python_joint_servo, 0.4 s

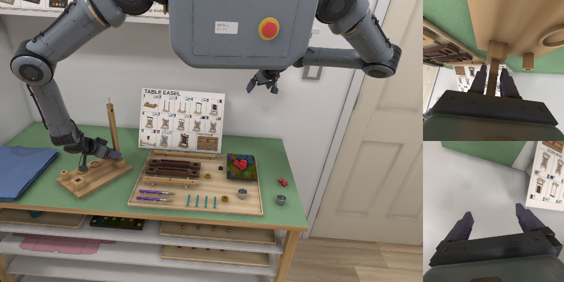R joints 18 58 -47 120 -29 -51 77, 480 -231 1134, 64 11 -76, -28 96 -9, 94. L joints 7 60 -79 66 20 30 51, 317 420 888, 56 -53 -64, 69 73 0, 32. Torso joints 785. Base. Camera -728 149 1593, 84 -12 -52, -11 -99 5
right.servo_j([0.318, 1.009, -0.820, 2.102, -0.501, -0.894, 1.344])
right.gripper.move(0.094)
left.servo_j([0.126, 1.055, -1.374, 1.145, 0.345, 0.516, 0.887])
left.gripper.move(0.032)
torso.move(0.785)
base.move(0.000, 0.000, 0.000)

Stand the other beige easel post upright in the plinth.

left.servo_j([0.104, 1.099, -1.369, 1.190, 0.362, 0.515, 0.892])
